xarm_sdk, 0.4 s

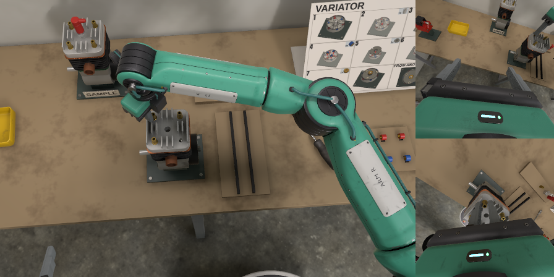R 721 -21 250, 0 0 -100, 34 -94 0, 17. L 546 352 362, 72 -29 -64, -38 -93 -1, 110. Base. Camera 305 87 1113, 31 -20 -93, -55 -83 -1
right.set_servo_cartesian([720.7, -21.3, 249.9, -179.9, 0.1, 19.6])
right.set_gripper_position(133)
left.set_servo_cartesian([545.9, 352.0, 362.5, -179.3, -50.5, -22.6])
left.set_gripper_position(850)
base.move(0.0, 0.0, 0.0)

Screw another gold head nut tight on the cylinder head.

right.set_servo_cartesian([719.5, -21.8, 249.2, -179.7, -0.1, 75.2])
left.set_servo_cartesian([545.6, 351.7, 362.6, -179.3, -50.6, -22.7])
